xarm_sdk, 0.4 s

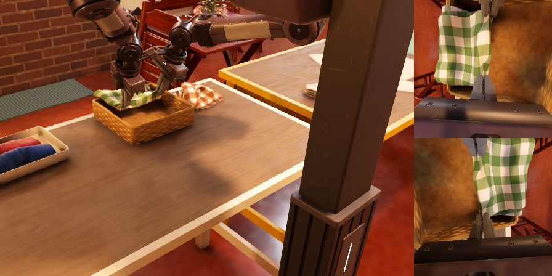R 583 -72 80, 34 14 -93, 94 0 34, 3. L 585 53 78, 34 -14 -93, -94 1 -34, 2. Base. Camera -468 715 666, 63 -60 -50, -67 -74 4
right.set_servo_cartesian([583.1, -72.2, 79.9, 159.7, -7.5, 92.6])
right.set_gripper_position(21)
left.set_servo_cartesian([584.5, 53.0, 78.2, -159.8, -7.3, -93.1])
left.set_gripper_position(19)
base.move(0.0, 0.0, 0.0)

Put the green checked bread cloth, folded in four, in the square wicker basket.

right.set_servo_cartesian([563.3, -71.9, 59.4, 161.6, -7.4, 92.3])
right.set_gripper_position(31)
left.set_servo_cartesian([563.7, 53.7, 56.7, -161.3, -7.6, -93.0])
left.set_gripper_position(25)
base.move(-0.1, -0.1, 0.0)
